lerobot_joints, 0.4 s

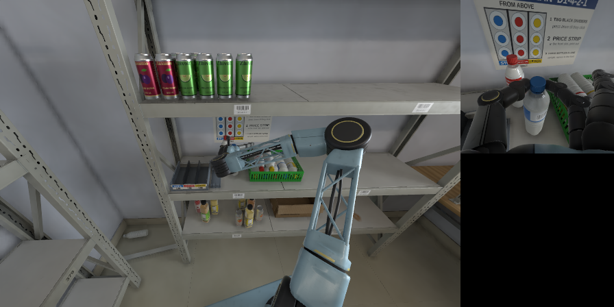R joints 51 55 80 125 39 -87 26, 804 -57 1148, 86 -46 -23, -47 -88 1, 22, tips 0 -23 175, 30 109 169, 0 22 177, -30 109 170. Torso joints 480. Base. Head -15 34. Camera 26 180 1651, 80 -22 -56, -27 -96 0
{"j1.pos": 51.1, "j2.pos": 55.0, "j3.pos": 80.2, "j4.pos": 125.2, "j5.pos": 39.0, "j6.pos": -86.7, "j7.pos": 25.7, "grip.pos": 15, "thumb_x.pos": 0.0, "thumb_y.pos": -23.3, "thumb_z.pos": 174.6, "index_x.pos": 30.3, "index_y.pos": 108.7, "index_z.pos": 169.0, "middle_x.pos": 0.0, "middle_y.pos": 22.1, "middle_z.pos": 177.0, "ring_x.pos": -30.3, "ring_y.pos": 108.7, "ring_z.pos": 169.9, "t1.pos": 480.5, "forward.pos": 0.0, "left.pos": 0.0, "turn_left.pos": 0.0, "pan.pos": -15.5, "tilt.pos": 34.1}

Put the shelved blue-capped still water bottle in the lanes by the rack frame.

{"j1.pos": 52.2, "j2.pos": 54.3, "j3.pos": 81.3, "j4.pos": 125.3, "j5.pos": 39.6, "j6.pos": -85.4, "j7.pos": 24.9, "grip.pos": 5, "thumb_x.pos": 0.0, "thumb_y.pos": 5.0, "thumb_z.pos": 162.0, "index_x.pos": 30.3, "index_y.pos": 97.5, "index_z.pos": 174.9, "middle_x.pos": 0.0, "middle_y.pos": -21.9, "middle_z.pos": 153.0, "ring_x.pos": -30.3, "ring_y.pos": 105.3, "ring_z.pos": 171.3, "t1.pos": 480.6, "forward.pos": 0.0, "left.pos": 0.0, "turn_left.pos": 0.0, "pan.pos": -15.5, "tilt.pos": 34.1}
